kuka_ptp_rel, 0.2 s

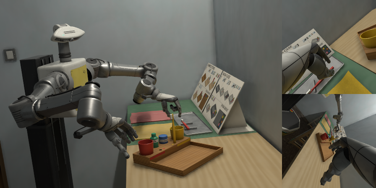R joints 16 85 0 73 132 -90 -109, 530 -619 966, 45 18 -87, -9 98 15, 104, tips 9 -10 133, 25 112 135, 6 113 135, -11 113 131. L joints 67 50 -87 129 12 -83 104, 606 80 882, 30 -6 -95, -95 3 -30, 14, tips 15 -30 134, 16 -72 135, 7 -47 80, -11 -43 71. Torso joints 648. Base. Camera 900 -1833 1416, -23 95 -20, 97 22 -10

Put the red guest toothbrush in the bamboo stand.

R: PTP_REL {A1 0.04, A2 -0.04, A3 -0.03, A4 -0.07, A5 -0.03, A6 -0.03, A7 -0.04}
L: PTP_REL {A1 -4.87, A2 5.48, A3 3.18, A4 -0.85, A5 -0.60, A6 6.72, A7 3.95}
L: GRIP(13.9)
